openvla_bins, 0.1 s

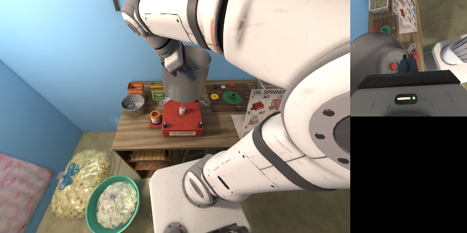R 58 -142 442, 59 40 70, 3 86 -52, 6. Base. Camera 689, 0 -60 -80

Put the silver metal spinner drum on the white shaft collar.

128 130 131 129 128 128 0 128 128 128
